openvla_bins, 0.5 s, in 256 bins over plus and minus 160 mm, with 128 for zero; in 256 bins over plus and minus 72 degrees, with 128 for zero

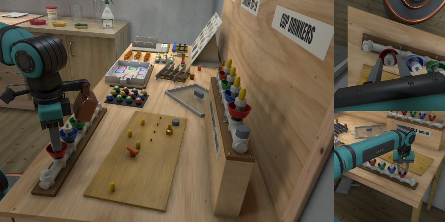R -285 78 653, -6 87 48, -42 -46 78, 35. Camera 496, 6 -87 -48

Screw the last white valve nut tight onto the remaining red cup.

128 128 128 135 35 77 80
